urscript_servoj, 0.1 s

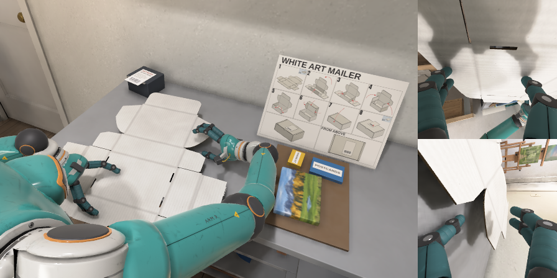R joints 56 35 -39 38 -47 68 81, 612 -151 860, 23 92 -32, 7 31 95, 80, tips 0 -49 145, 12 48 147, -12 48 147. L joints 22 38 -37 125 -132 70 57, 343 51 812, 23 -57 -79, 97 7 24, 123, tips 0 70 145, 12 -69 146, -12 -69 146. Torso joints 484. Base. Camera -47 -401 1503, 71 24 -67, 37 -93 5
servoj([0.9730, 0.6170, -0.6737, 0.6604, -0.8216, 1.1833, 1.4079]) # right
rq_move(94) # right
set_thumb([0.000, -0.049, 0.145]) # right
set_index([0.012, 0.048, 0.147]) # right
set_middle([-0.012, 0.048, 0.147]) # right
servoj([0.3879, 0.6710, -0.6447, 2.1893, -2.3121, 1.2187, 0.9979]) # left
rq_move(7) # left
set_thumb([0.000, 0.070, 0.145]) # left
set_index([0.012, -0.069, 0.146]) # left
set_middle([-0.012, -0.069, 0.146]) # left
set_torso([0.484])
set_base([0.000, 0.000, 0.0000])

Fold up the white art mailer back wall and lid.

servoj([0.9906, 0.5795, -0.6947, 0.6719, -0.8335, 1.1656, 1.4192]) # right
rq_move(93) # right
servoj([0.3880, 0.6701, -0.6449, 2.1893, -2.3143, 1.2191, 0.9998]) # left
set_index([0.012, -0.069, 0.147]) # left
set_base([0.000, 0.000, -0.0001])
